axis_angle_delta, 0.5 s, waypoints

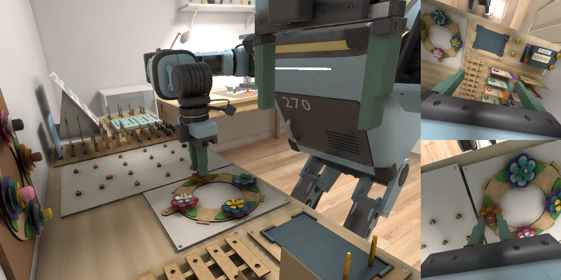R 445 -62 37, 0 0 -100, 7 100 0, 26. L 489 263 240, 0 0 -100, 0 100 0, 110. Base. Camera 713 424 298, -50 -80 -33, -83 55 -7

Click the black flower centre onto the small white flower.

right position: -0.2 -0.5 1.8; gripper: 2.7
left position: 0.0 0.0 0.0
base: 0.0 0.0 0.0
